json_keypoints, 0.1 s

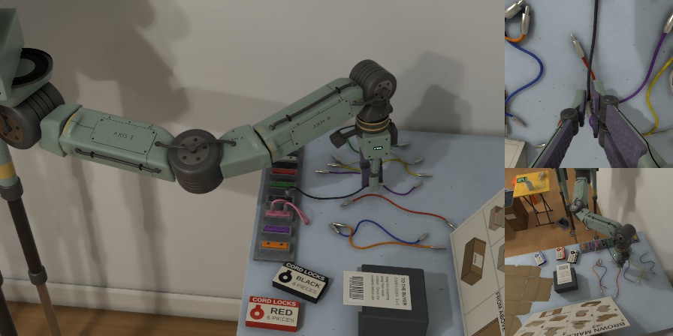R 913 -74 47, 11 -3 -99, -1 100 -3, 6. Base. Camera 547 -1161 1015, 8 76 -64, 99 -10 0
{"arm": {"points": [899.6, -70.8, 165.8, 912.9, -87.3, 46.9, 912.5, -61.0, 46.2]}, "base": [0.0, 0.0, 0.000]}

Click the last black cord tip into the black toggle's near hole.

{"arm": {"points": [860.3, -70.7, 178.8, 894.2, -85.9, 64.2, 887.3, -67.2, 61.5]}, "base": [0.0, -0.2, 0.000]}
